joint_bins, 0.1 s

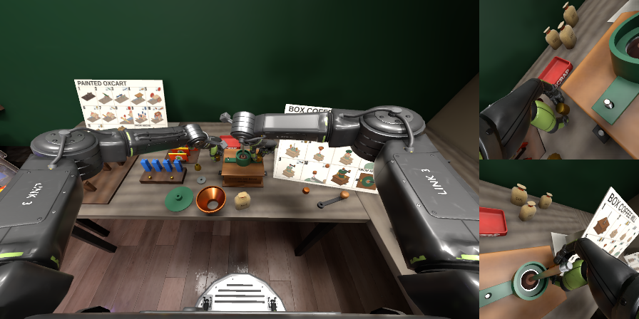R joints 94 14 -102 88 -118 97 -61, 546 -71 113, 1 0 -100, 71 -71 0, 22, tips 14 27 125, 24 65 125, 7 64 125, -10 40 66, -22 39 59. L joints 87 27 -110 75 66 -38 45, 626 110 23, 0 0 -100, -94 34 0, 29, tips 15 -25 124, 24 -69 125, 7 -69 125, -10 -40 66, -21 -39 60. Torso joints 369. Base. Head 0 47. Camera 104 2 557, 69 0 -73, 0 -100 0

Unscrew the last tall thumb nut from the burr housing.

128 129 128 130 127 127 127 53 128 127 128 128 127 128 128 128 128 128 128 128 128 128 128 128 128 128 128 128 128 128 77 128 128 128 128 128 128 128 128 128 128 128 128 128 128 128 128 128 128 128 128 128
